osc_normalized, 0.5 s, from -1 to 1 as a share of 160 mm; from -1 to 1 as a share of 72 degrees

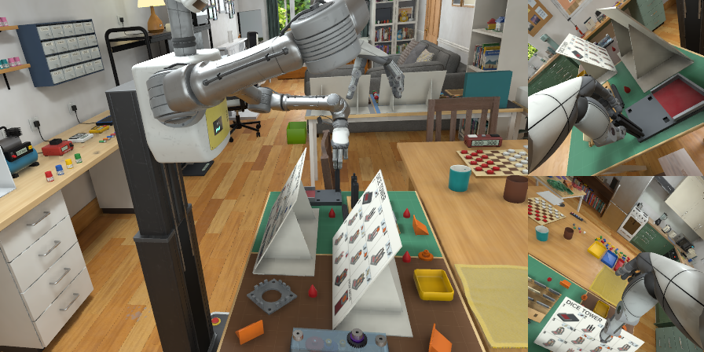R 562 7 527, 0 0 -100, 100 0 0, 104, tips 9 -10 133, 25 112 135, 7 113 135, -11 113 131. L 470 433 143, 0 -2 -100, -4 100 -2, 27, tips 15 -30 133, 25 -72 135, 7 -73 135, -11 -46 62. Base. Camera 460 -1066 769, -18 90 -40, 98 16 -8

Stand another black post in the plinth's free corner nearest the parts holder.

[0.000, 0.000, 0.000, 0.000, 0.000, 0.000, -1.00, 0.000, 0.000, 0.000, 0.000, 0.000, 0.000, 0.000, 0.000, 0.000, 0.000, 0.000, 0.000, 0.014, -0.038, 0.198, 0.000, 0.000, 0.000, 0.33, -0.006, 0.017, 0.000, 0.000, -0.019, 0.000, 0.000, -0.011, 0.000, 0.000, 0.009, 0.037, 0.000, 0.000, 0.000]
